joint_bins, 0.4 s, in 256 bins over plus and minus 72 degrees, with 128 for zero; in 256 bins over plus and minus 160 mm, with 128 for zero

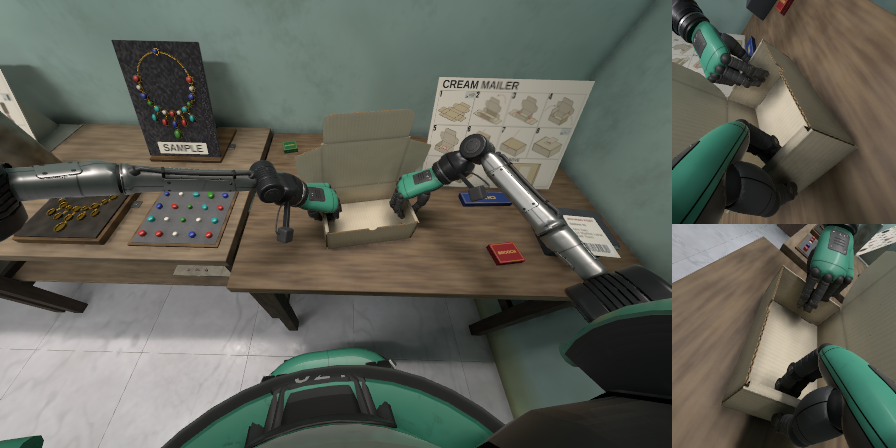R joints 31 44 -23 89 82 -83 -65, 474 -245 44, -1 -1 -100, 16 99 -1, 6, tips 10 32 125, 23 53 124, 6 54 124, -10 44 54, -22 42 51. L joints 92 30 -114 96 79 -24 -20, 485 -24 39, 28 0 -96, -7 100 -2, 4, tips 14 -38 124, 22 -57 124, 6 -58 123, -10 -44 56, -22 -41 50. Torso joints 262. Base. Head -7 49. Camera 118 -8 525, 58 -8 -81, -12 -99 1

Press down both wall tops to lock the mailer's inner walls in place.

128 128 128 127 128 128 128 0 128 128 128 128 128 128 128 128 128 128 128 128 128 128 128 126 126 127 125 125 127 130 0 128 127 128 128 128 128 128 128 128 128 128 128 128 128 128 128 128 128 128 128 128
